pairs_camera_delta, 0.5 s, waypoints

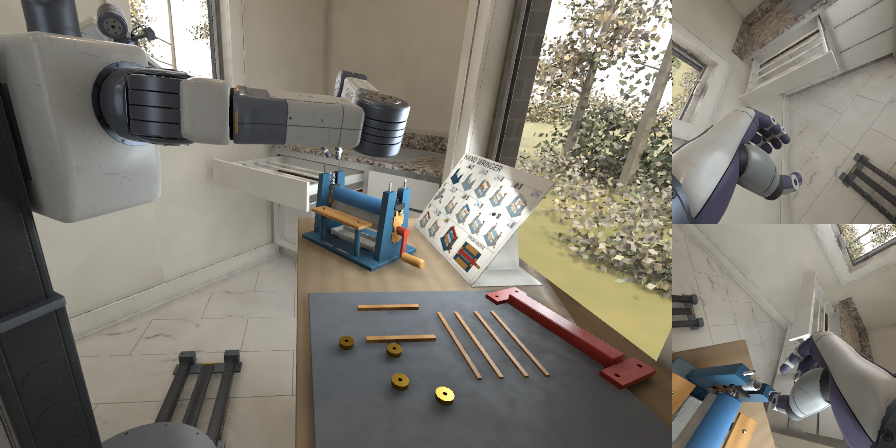R -11 -209 1055, 17 83 52, -68 -29 68, 17, tips 15 25 125, 15 69 126, 6 43 74, -10 40 66, -22 39 59. L -572 -398 1109, -5 94 35, -28 32 -90, 42, tips 15 -18 125, 21 -75 125, 4 -76 125, -12 -76 122, -27 -78 109. Base. Camera 1258, 4 -94 -35

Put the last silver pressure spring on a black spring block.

R: position x=+4 y=-24 z=-15 rotation rx=-0.1 ry=+0.5 rz=+0.3 grip=+4 thumb thumb_x=+0 thumb_y=-3 thumb_z=+0 index index_x=+0 index_y=+3 index_z=+0 middle middle_x=+0 middle_y=+0 middle_z=+0 ring ring_x=+0 ring_y=+0 ring_z=+0 little little_x=+0 little_y=+0 little_z=+0 | L: position x=+0 y=+0 z=+0 grip=+1 thumb thumb_x=+0 thumb_y=+1 thumb_z=+0 index index_x=+0 index_y=+1 index_z=+1 ring ring_x=+0 ring_y=+0 ring_z=+0 | base forward=+0 left=+0 turn_left=+0.0
